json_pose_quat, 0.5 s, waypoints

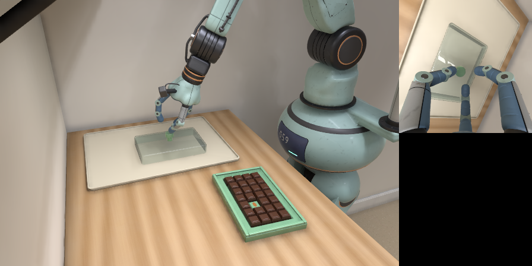R 469 -74 92, 36 -21 -91, -8 -98 20, 40, tips 0 -28 147, 24 14 146, -24 14 147. Base. Camera 670 684 484, -32 -82 -48, -94 35 2
{"arm": {"position": [0.469, -0.074, 0.092], "rotation": [0.105, 0.977, -0.023, 0.186], "gripper": 0.040, "thumb": [0.000, -0.028, 0.147], "index": [0.024, 0.014, 0.146], "middle": [-0.024, 0.014, 0.147]}, "base": [0.000, 0.000, 0.000]}

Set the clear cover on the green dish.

{"arm": {"position": [0.471, -0.073, 0.063], "rotation": [0.107, 0.977, -0.021, 0.182], "thumb": [0.000, -0.028, 0.146], "index": [0.024, 0.014, 0.147]}}
